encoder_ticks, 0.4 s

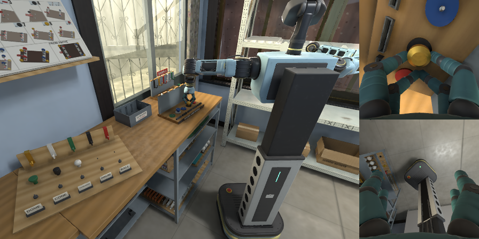R joints 121 84 -110 132 -80 96 1, 348 -300 271, 0 0 -100, -68 -73 0, 112, tips 19 -66 131, 19 66 131, -19 66 131, -19 -66 131. L joints 80 68 -106 76 -88 64 86, 475 467 53, 0 0 -100, 22 98 0, 29, tips 19 22 130, 19 -23 131, -19 -5 130, -19 5 130. Torso joints 828. Base. Camera -832 570 676, 85 -2 -52, -2 -100 0
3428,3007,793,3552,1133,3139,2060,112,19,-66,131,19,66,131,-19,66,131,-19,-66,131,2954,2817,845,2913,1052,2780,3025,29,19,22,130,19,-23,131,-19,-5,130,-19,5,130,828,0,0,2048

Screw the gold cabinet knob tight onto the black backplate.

3428,3008,794,3553,1133,3140,2060,112,19,-66,131,19,66,131,-19,66,131,-19,-66,131,2960,2845,838,2985,1023,2778,2386,14,19,-4,119,19,16,109,-19,28,103,-19,-28,104,828,0,0,2048
